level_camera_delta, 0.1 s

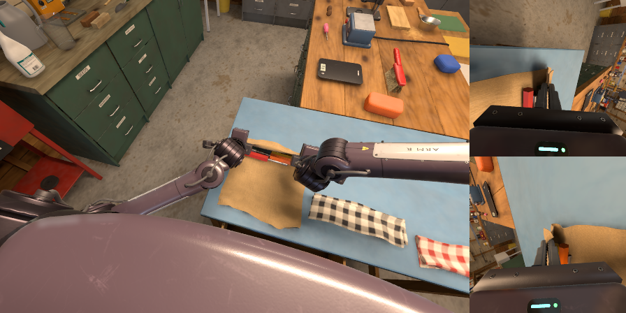R 238 577 346, 22 70 68, -21 71 -67, 3. L 29 578 411, 21 70 68, 21 -71 67, 3. Base. Camera 1517, 0 86 52, 100 0 0

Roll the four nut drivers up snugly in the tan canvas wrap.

R498503494504500498502 L498503493505500498497 B500500500
